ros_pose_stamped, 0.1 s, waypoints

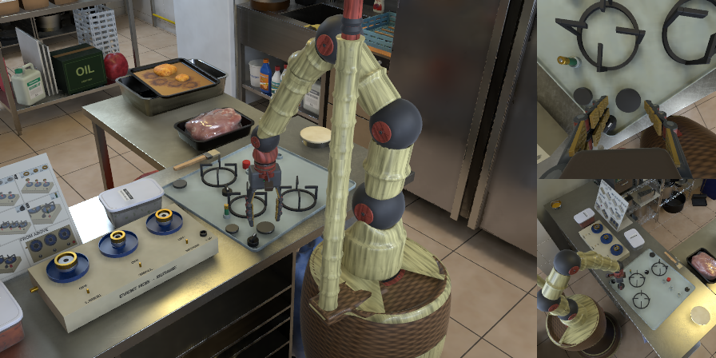R 419 85 939, 0 1 -100, -38 -93 -1, 72. Camera -733 832 1960, 70 -46 -54, -55 -84 1
pose: {position: {x: 0.4191, y: 0.0848, z: 0.9386}, orientation: {x: -0.981, y: 0.192, z: 0.000, w: 0.004}}
gripper: {position: 0.0717}

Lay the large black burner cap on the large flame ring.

pose: {position: {x: 0.4187, y: 0.0845, z: 0.9367}, orientation: {x: -0.982, y: 0.191, z: -0.002, w: 0.003}}
